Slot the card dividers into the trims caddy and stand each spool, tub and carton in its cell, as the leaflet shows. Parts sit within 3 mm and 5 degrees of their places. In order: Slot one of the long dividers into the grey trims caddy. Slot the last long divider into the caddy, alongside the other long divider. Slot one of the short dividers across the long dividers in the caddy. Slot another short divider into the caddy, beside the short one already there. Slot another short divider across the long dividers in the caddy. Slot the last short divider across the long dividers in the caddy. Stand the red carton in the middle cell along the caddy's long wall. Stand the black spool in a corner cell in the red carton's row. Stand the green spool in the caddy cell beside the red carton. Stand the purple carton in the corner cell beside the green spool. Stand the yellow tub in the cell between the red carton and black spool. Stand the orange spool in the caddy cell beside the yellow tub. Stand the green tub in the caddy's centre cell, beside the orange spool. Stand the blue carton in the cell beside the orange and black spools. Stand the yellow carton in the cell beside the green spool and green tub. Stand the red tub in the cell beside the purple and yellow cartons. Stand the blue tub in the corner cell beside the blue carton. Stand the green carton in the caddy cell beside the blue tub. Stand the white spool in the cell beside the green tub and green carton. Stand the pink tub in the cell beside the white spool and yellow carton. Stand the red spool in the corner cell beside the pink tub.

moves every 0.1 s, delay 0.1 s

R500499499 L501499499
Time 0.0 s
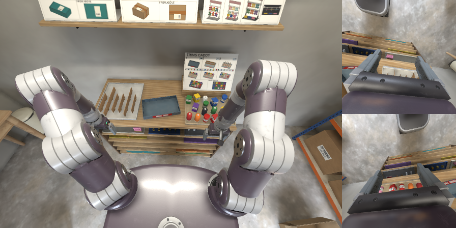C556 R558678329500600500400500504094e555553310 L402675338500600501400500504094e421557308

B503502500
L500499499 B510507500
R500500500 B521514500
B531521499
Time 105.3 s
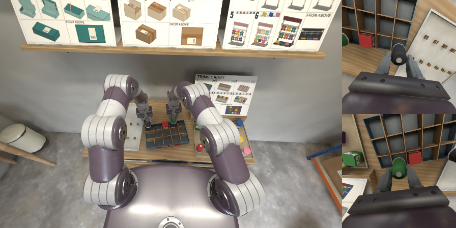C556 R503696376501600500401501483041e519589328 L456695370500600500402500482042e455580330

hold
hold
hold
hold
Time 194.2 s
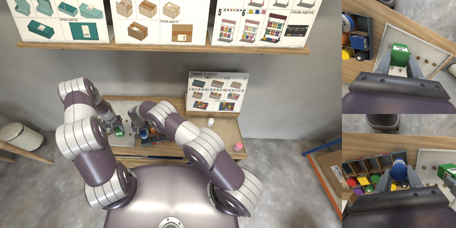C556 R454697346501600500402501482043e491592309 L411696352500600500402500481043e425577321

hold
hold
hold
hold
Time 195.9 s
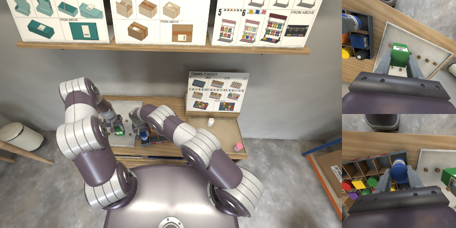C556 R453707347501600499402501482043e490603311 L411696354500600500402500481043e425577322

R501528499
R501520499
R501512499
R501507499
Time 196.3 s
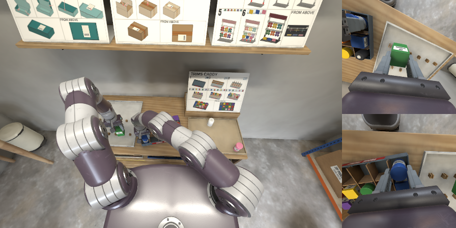C556 R453717347501600499402500482043e490611311 L411696353500600500402500481043e425577322

R501505499500501500500
R501503499
R501501499500500500510
R501500499500500500507
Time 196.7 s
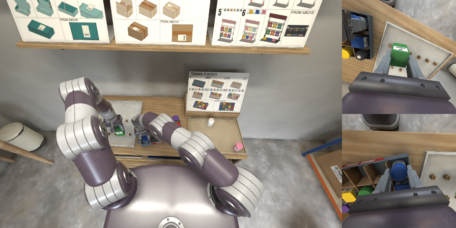C556 R453719347501600499402501482052e490614311 L411696354500600500402500481043e425577322

hold
hold
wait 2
R501493498
R501487498
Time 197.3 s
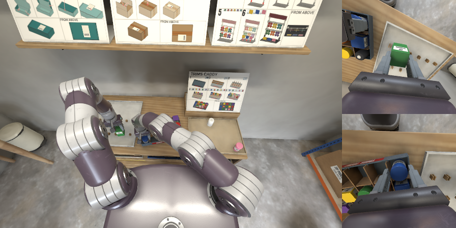C556 R453719347501600499402501483050e490613311 L411696354500600500402500481043e425577322

R502479499
R504474499
R509476498 L506498498
R517484496 L513498498
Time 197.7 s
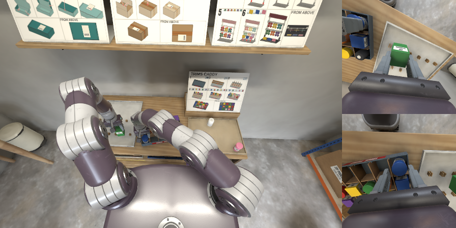C556 R454710347500600499402500482050e490603311 L411696354500600500402500481043e426577322

R529492494 L525498498
R539496493 L536499498
R547499492 L546499497
R551499491 L552498497
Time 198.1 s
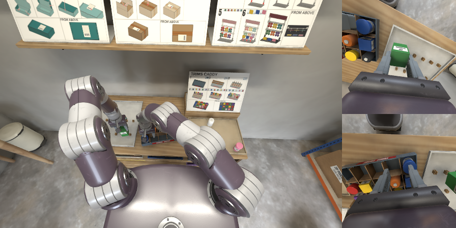C556 R466707345500600499402500482050e497593313 L422696353500600500402500481043e434575323

R553499490 L554498496
R554499490 L555498497
R554500490 L555499497
R552500490 L554499497
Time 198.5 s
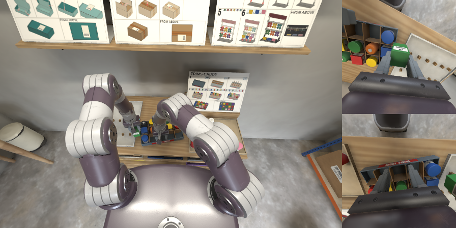C556 R488707341500600499402500482050e507586316 L444695352500600500402500481043e449574324

R547500491 L549499497
R540500493501500499500 L542499497
R528500495 L530499498
R517499496 L518498498500500500500
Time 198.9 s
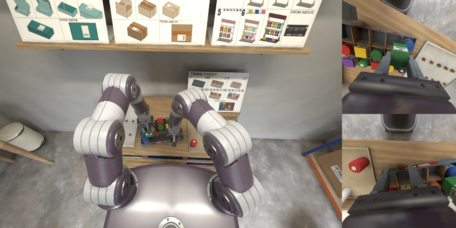C556 R505707337500600499402500482050e515583318 L463696352500600500402500481043e460574324

R508499498 L508498499
hold
hold
hold
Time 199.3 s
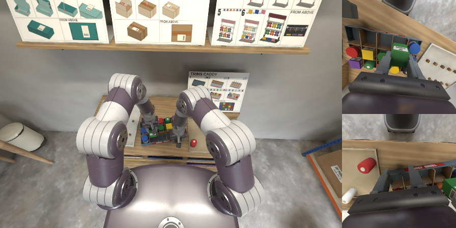C556 R509707337500600499402500482050e517582318 L466695352500600500402500481043e462574324

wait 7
R500500499
hold
hold
hold
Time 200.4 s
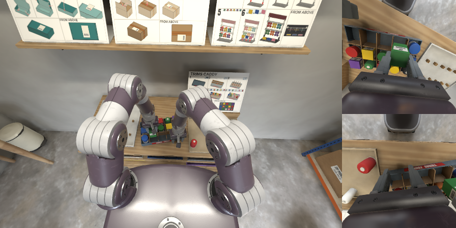C556 R508707337501600499402501482050e516583318 L466695352500600500402500481043e462574324

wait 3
L500502498
L500505496
L500511496
L500516497
L500523499
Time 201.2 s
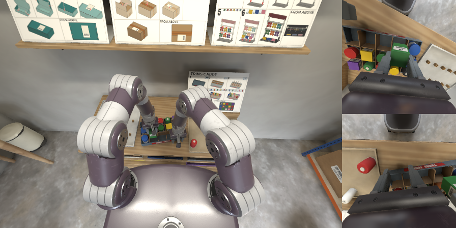C556 R508707337501600499402501482050e517583318 L466699351500600500402500481043e462578325

L500528499
L500530499
L501527499
L501520499
